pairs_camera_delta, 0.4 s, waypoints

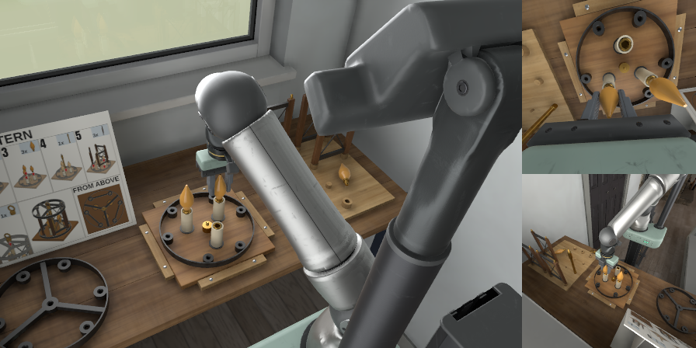R -105 36 1196, -10 73 67, -90 22 -37, 33. Camera 1719, 10 -74 -67

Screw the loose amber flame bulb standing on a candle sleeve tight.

position x=+0 y=+1 z=-1 rotation rx=-0.2 ry=+0.4 rz=+0.3 grip=+14
